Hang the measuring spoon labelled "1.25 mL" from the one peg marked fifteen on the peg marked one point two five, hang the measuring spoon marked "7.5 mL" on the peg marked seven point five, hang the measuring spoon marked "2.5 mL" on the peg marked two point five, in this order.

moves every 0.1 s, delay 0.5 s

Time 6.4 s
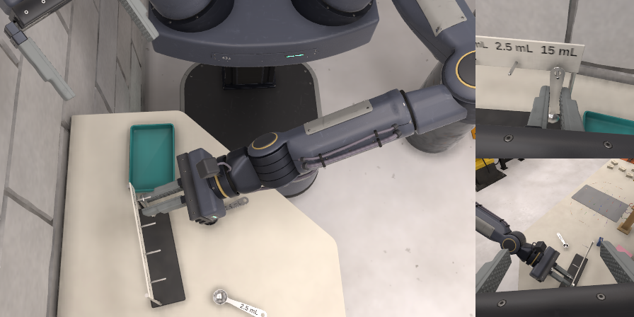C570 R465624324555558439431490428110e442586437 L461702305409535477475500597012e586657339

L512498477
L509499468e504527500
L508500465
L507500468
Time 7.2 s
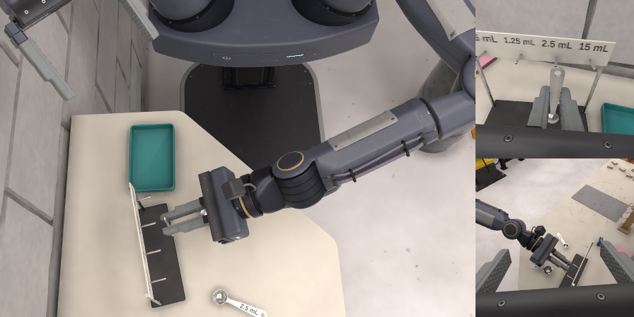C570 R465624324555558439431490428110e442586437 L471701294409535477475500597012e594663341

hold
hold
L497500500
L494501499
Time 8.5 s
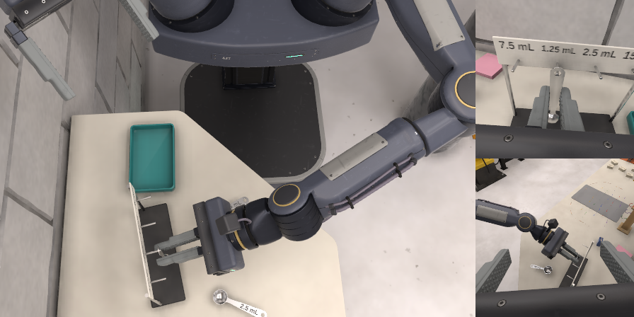C570 R465624324555558439431490428110e442586437 L468702284409535477475500597012e588670339

L501499501500500500514
hold
hold
hold
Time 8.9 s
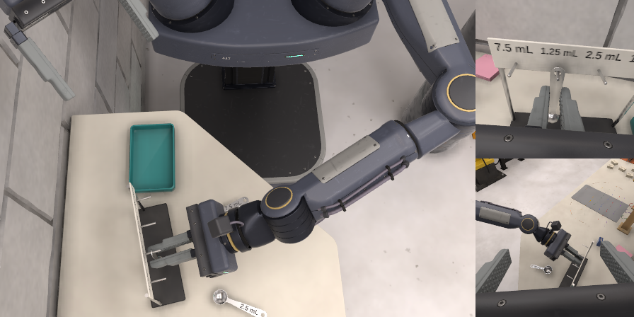C570 R465624324555558439431490428110e442586437 L466702283409535477475500597012e585671338

hold
hold
L503499502
L508498503
L516498505
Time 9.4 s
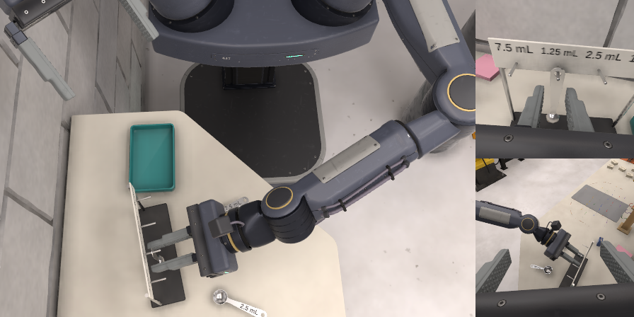C570 R465624324555558439431490428110e442586437 L466702283409535477475500597026e585671338

L525497507e523504508
L530496510495502498500
L532496513487504493500
L526498514479508488504
L519499515471512483500
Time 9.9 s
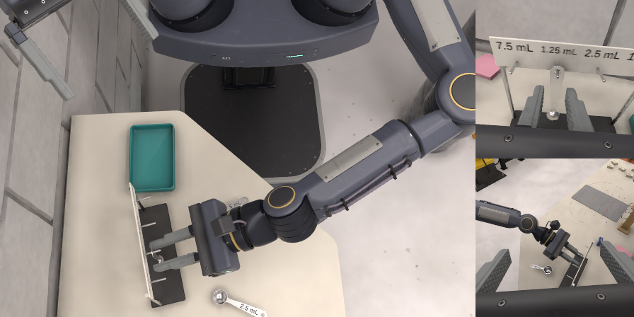C570 R465624324555558439431490428110e442586437 L468702283409535477475500597026e587670339

L513500515467516480500
L511500515467518479500e503471504
L510500515467519478500e501473504
L510500514469520479500e500475504
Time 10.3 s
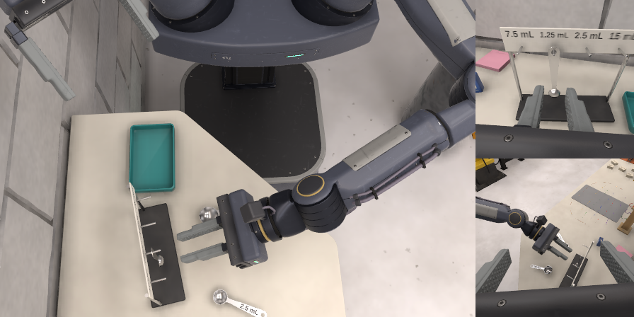C570 R465624324555558439431490428110e442586437 L480701287410537476478511597026e598668343

L511500515470522479500e499477504
L511500515471524478500e499480504
L510500515472525478500e499483504
L510499515473527478500
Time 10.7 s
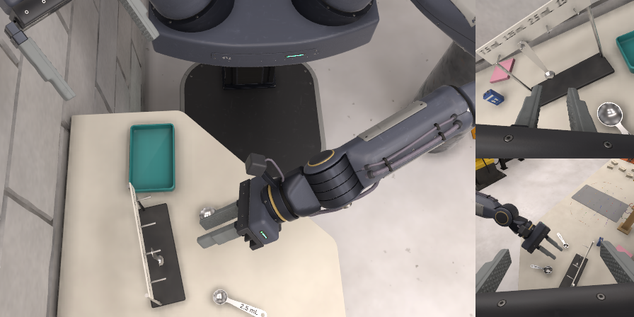C570 R465624324555558439431490428110e442586437 L487701294418552474514561578030e602653346

L511499515475528479500
L511499515477529479500
L511500516478531479500
L511500516479532479500e497493501
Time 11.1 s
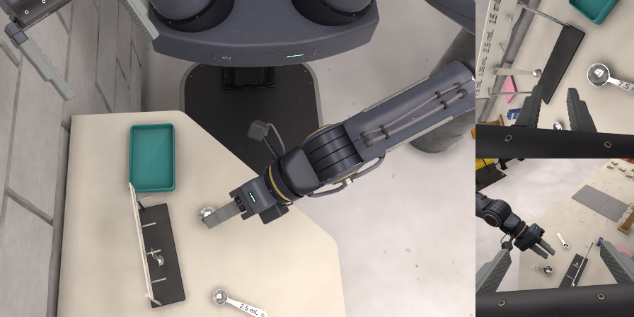C570 R465623324555558439431490428110e442586437 L492702300429565474557575533030e602643348

L509505515481533479500e495498498
L507510512482534480500
L504518508485532482500
L500525504489527485500
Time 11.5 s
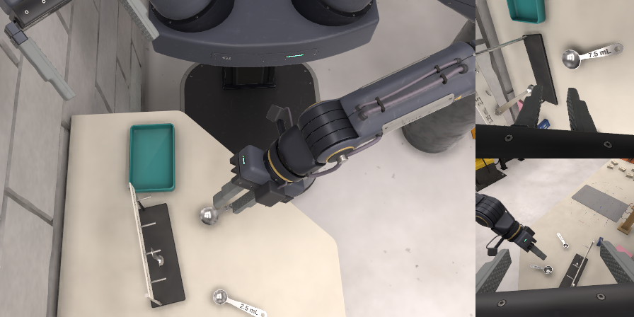C570 R465623324555558439431490428110e442586437 L497702307441577475581554476030e601637350

L497524501493519490500
L497518500496513494500
L498510500498506497500
L500504500499502499500
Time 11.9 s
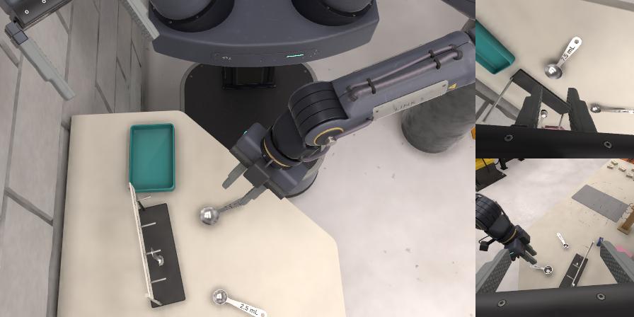C570 R465624324555558439431490428110e442586437 L500704312453585478570521432030e600636349

L500500501
hold
hold
L498505499500500500497e498506497
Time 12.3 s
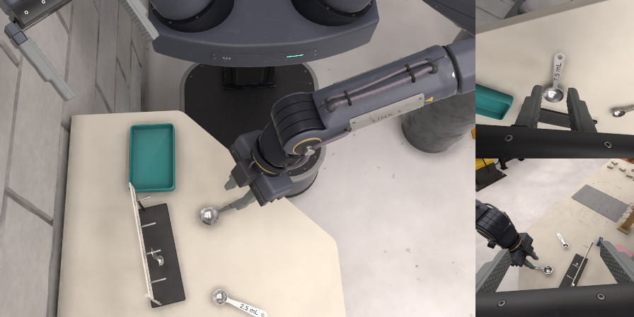C570 R465624324555558439431490428110e442586437 L499714312461590481547501412030e594640345

L496511497500500500496e495510495
L494514497e493511494
L493515498499499500497e491510494
L494513498
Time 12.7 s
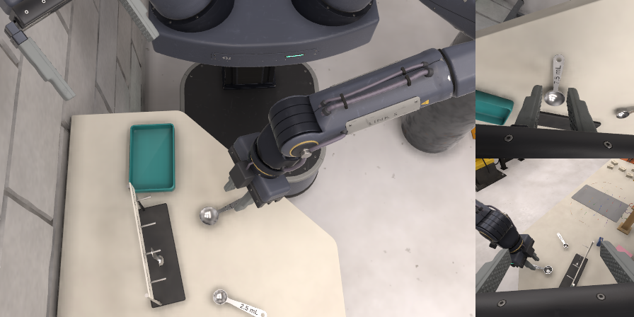C570 R465623324555558439431490428110e442586437 L499715312462590481545500411030e593640345

L495511498500500500500
L498505499
hold
hold
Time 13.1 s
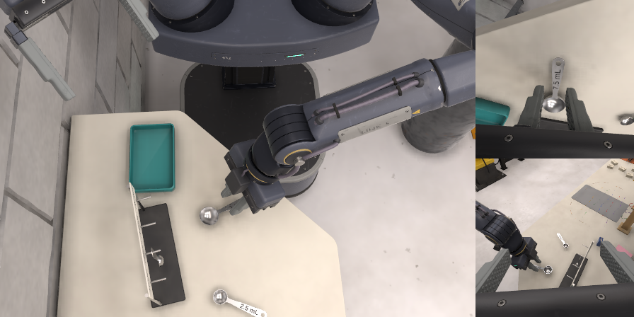C570 R465623324555558439431490428110e442586437 L497720311462591481545500411023e592644343

L501499501500500500497
L500499501500500500496
hold
L500499501500500500497
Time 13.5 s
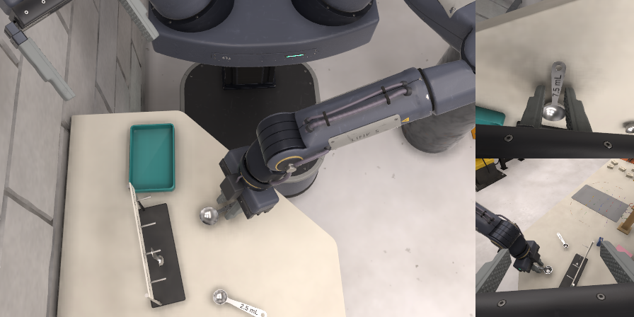C570 R465623324555558439431490428110e442586437 L495724310462590481546500411023e589646341

hold
L501500501500500500497
hold
L500499501500500500497
hold
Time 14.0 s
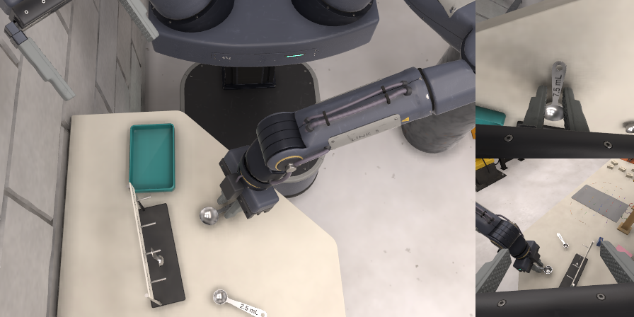C570 R465623324555558439431490428110e442586437 L495724310462591481546500411016e589646341

L500499501499500500497
hold
hold
hold
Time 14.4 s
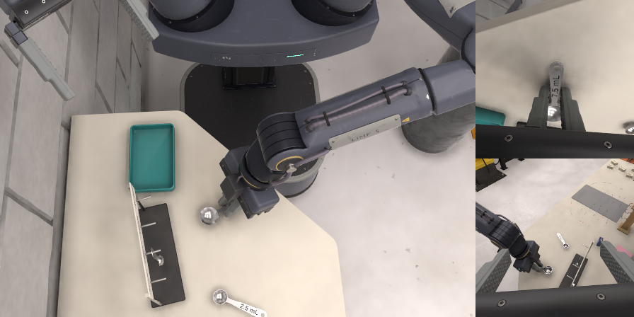C570 R465624324555558439431490428110e442586437 L495724310462591481546500411011e589646341

hold
L501494501500500501500
L502487501
L503477501499499502500
L504470500500497504500e513489508
L503469496504489509500e515493508
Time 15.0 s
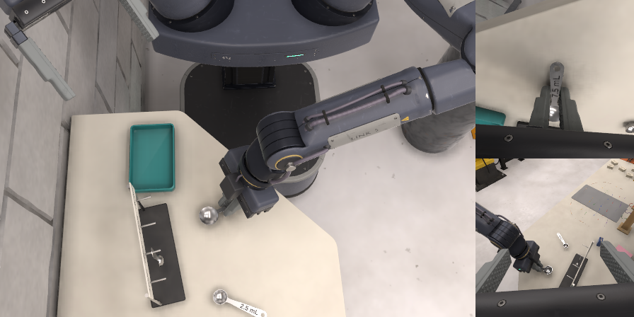C570 R465624324555558439431490428110e442586437 L495724310462590480546500411010e589646341

L501472491508479514500e516496508
L498480487512472517500e512501505
L496489485517468520500e511507503
L495494484519467521500e509511501
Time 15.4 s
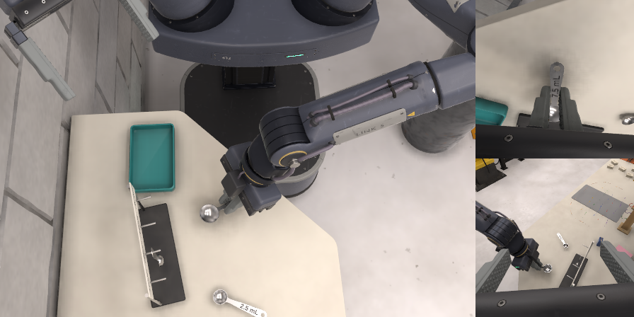C570 R465624324555558439431490428110e442586437 L496717310460589479547500412010e592642344

L495495485521468521500
L495495484523469522500
L496495484524470523500
L496496485525472522500e506518499
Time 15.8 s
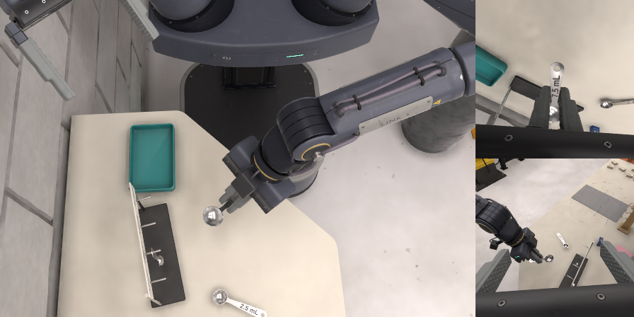C570 R465623324555558439431490428110e442586437 L496707305449583476571525434010e598642346

L496495485527473522500e506521499
L496495484529474522500
L495495485530477522500
L495495485531478523500
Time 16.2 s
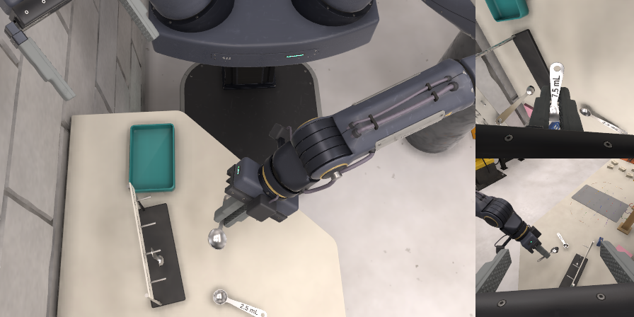C570 R465623324555558439431490428110e442586437 L494705299437573474578559480010e600646346

L496495486531480522500e500526498
L496494485533481522500e500527499
L496494485534483521500e496528498
L495495486534485521500e494527498
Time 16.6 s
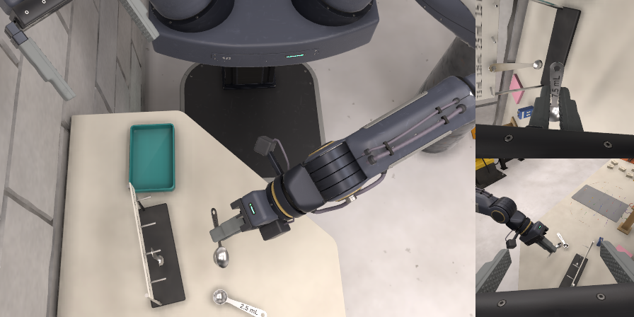C570 R465624324555558439431490428110e442586437 L492703291424559473545578544010e602656346

L494495487531487519500e491522497
L490497488526490515500e489519497
L485499490519494511500e483515494
L482501492511497507500
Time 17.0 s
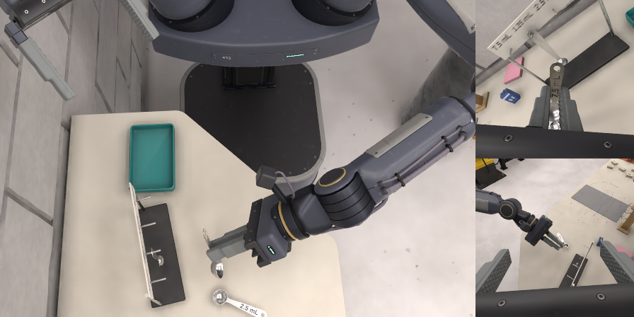C570 R465624324555558439431490428110e442586437 L490701284414545475502552585010e602668345

L481502495504498503500
L483502497
L487501498500500500500
L494501499
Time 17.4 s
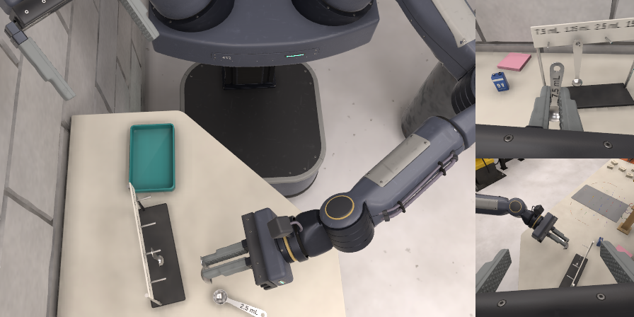C570 R465624324555558439431490428110e442586437 L487700278409534476479512597010e599674344

hold
L500499501
hold
hold
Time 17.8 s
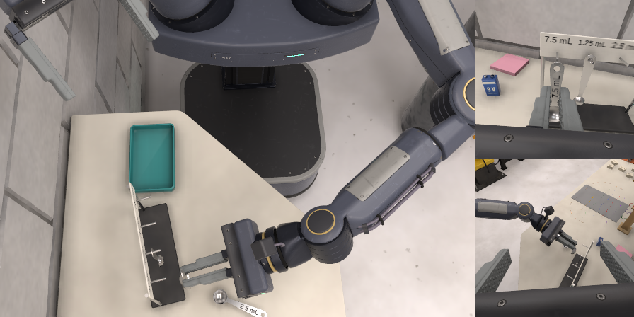C570 R465624324555558439431490428110e442586437 L479701275408530476475500597010e591677341

L501499501
L499499501
L496500500
L493500499
L492500499
L492500499
L491501499
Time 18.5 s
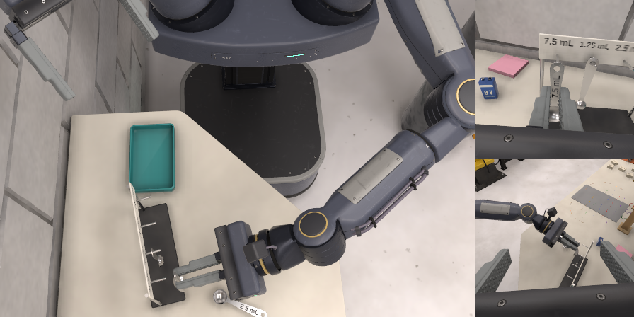C570 R465623324555558439431490428110e442586437 L477701274408530476475500597010e589677341

L492501499
L494501499
L496501499
hold
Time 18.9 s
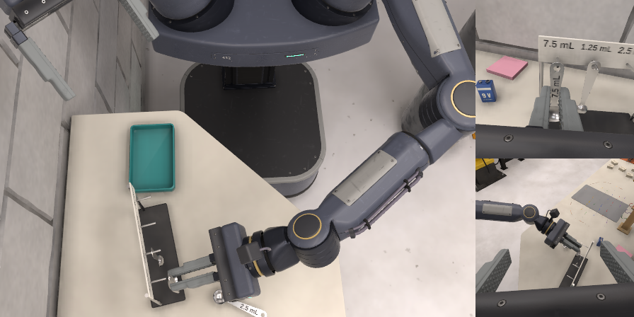C570 R465624324555558439431490428110e442586437 L474702274408530477475500597010e586677340

hold
hold
L500499502500500500516
hold
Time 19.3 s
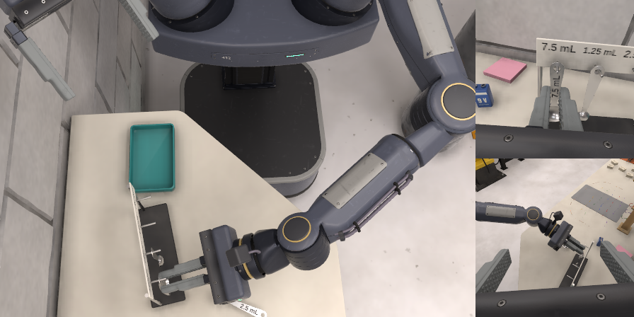C570 R465624324555558439431490428110e442586437 L471702273408530476475500597010e583678339

L501499501
hold
hold
hold
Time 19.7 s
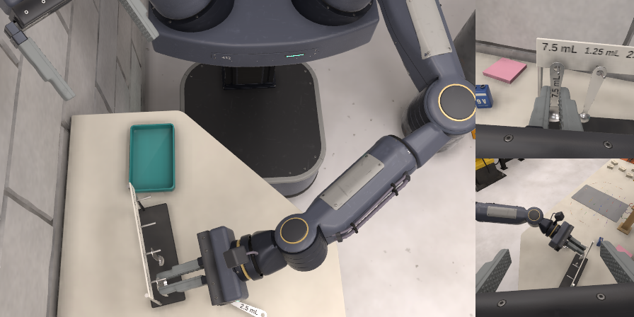C570 R465624324555558439431490428110e442586437 L470703273408530476475500597010e583678339

L503499502
L507498503
L516497504
L525497507499500500500e523502507
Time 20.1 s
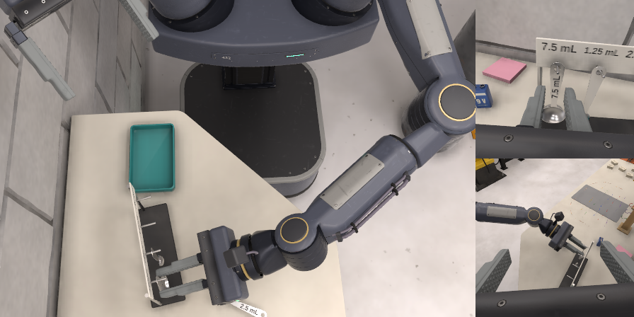C570 R465623324555558439431490428110e442586437 L470703273408530477475500597026e583678339

L530497507495502497500e526501509
L531497506488506493500
L527498504479511489504
L522498500471515486500
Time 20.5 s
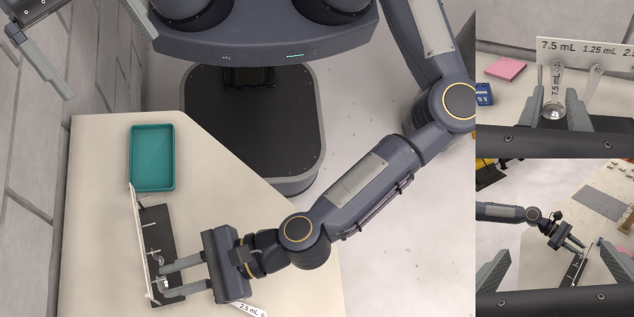C570 R465624324555558439431490428110e442586437 L472702273408530476475500597026e584677339

L516499497467518484500
L513500496467520483500
L511500496467521484500e492497496
L511500496467523485500
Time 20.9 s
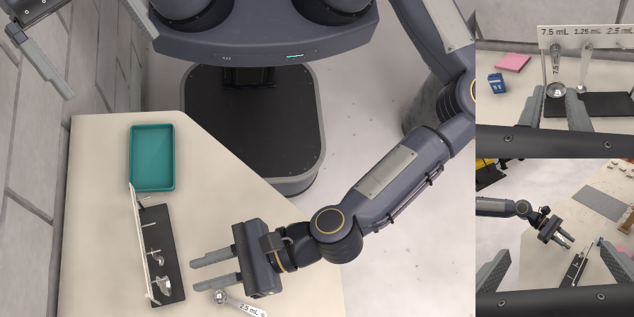C570 R465623324555558439431490428110e442586437 L486701276409535478484519597026e596676343

L512501497467524485500
L512500496468525486500
L512499496469526486500
L511499496470527486500e488493495
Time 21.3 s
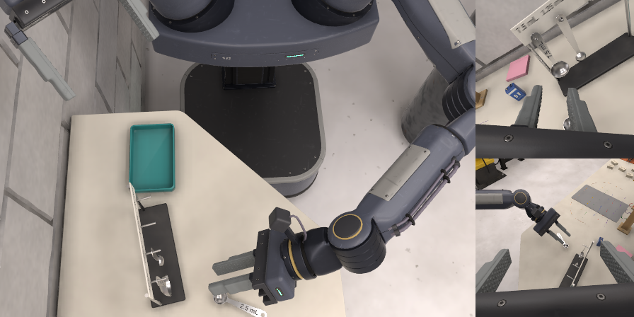C570 R465623324555558439431490428110e442586437 L492701274413546483516559580030e596673343

L512499496470528487500e488495495
L512500496471529488500e488493495
L512500496472530488500e487493496
L512500496472532488500
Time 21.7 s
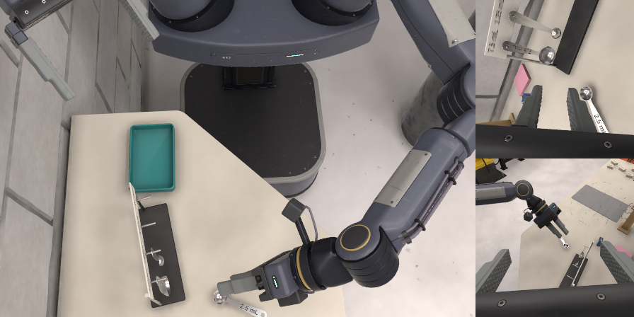C570 R465624324555558439431490428110e442585437 L497702272419558489552579531030e593671341

L512500496474532489500
L511502496475532490500
L509504496476533490500
L507510497477534490500
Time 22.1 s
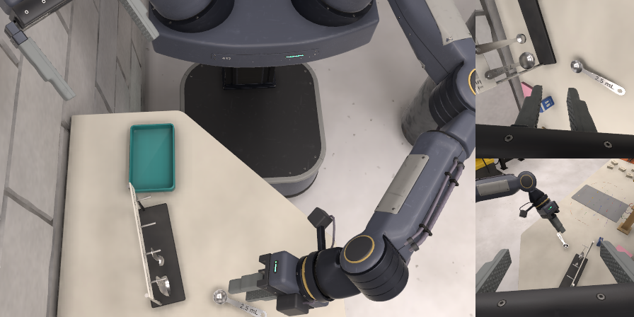C570 R465623324555558439431490428110e443586437 L503702270429570494567564463030e587668339

L503517498479533491500e482503497
L498524500483527493500e484511497
L496524501488521495500
L496516501492514496500
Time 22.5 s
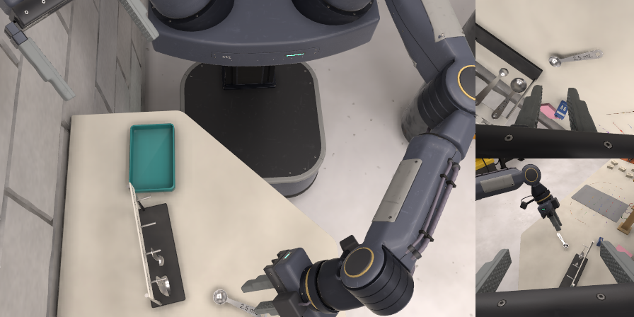C570 R465624324555558439431490428110e442585437 L508703267439580498543531415030e581664337

L498510501495507498500
hold
hold
L501499501500500500500
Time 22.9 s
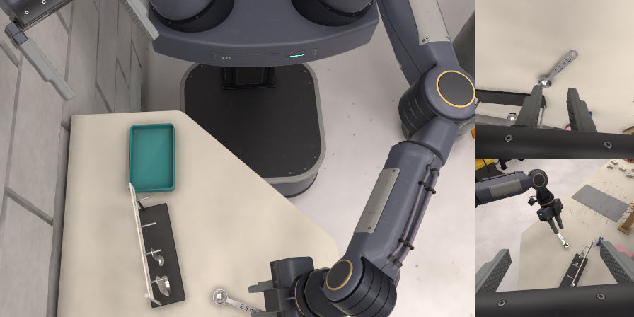C570 R465623324555558439431490428110e443586437 L508711267447585500509506401030e576666336

hold
hold
L500503500500502500500
L500508499500503500500
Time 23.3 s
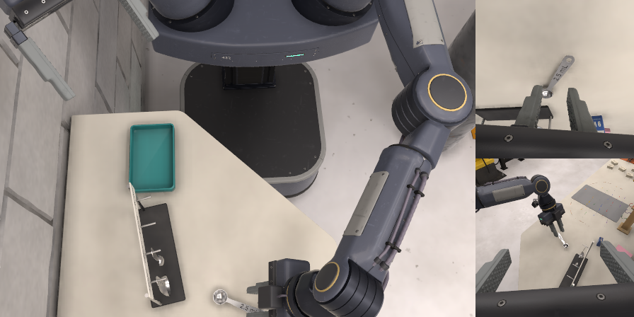C570 R465623324555558439431490428110e442585437 L507715267450586500499500400030e573668336

L498512500500503500500
L497513500500502500500
L495513501500501500500
L493512503
L496507507
L500503512
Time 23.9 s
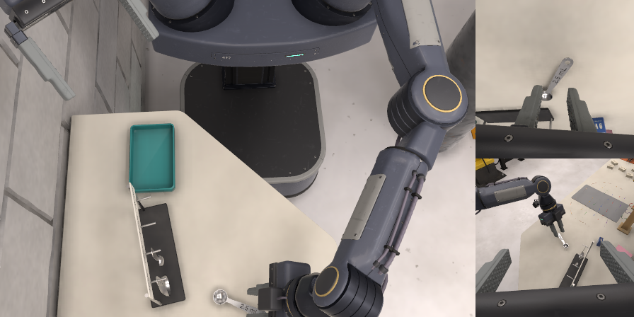C570 R465624324555558439431490428110e442585437 L507718266450586502496500400030e570669336

L503500514
L503499514
L502498512
L502499511
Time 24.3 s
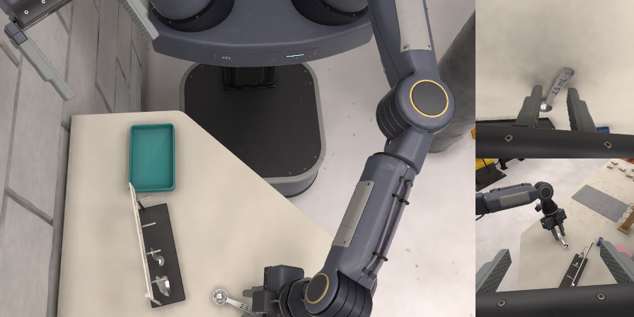C570 R465624324555558439431490428110e442585437 L504723267450587503494500400030e569671336

L501499507
L501499503
hold
hold
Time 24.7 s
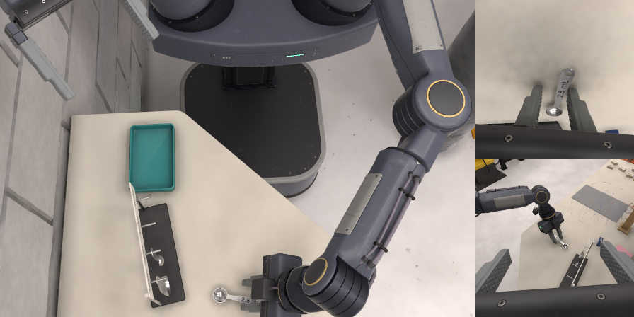C570 R465623324555558439431490428110e442585437 L505724271450587503495500400030e576672337

L500499501
L499499501500500500497
L497498499500498500500
L495497497500495500500
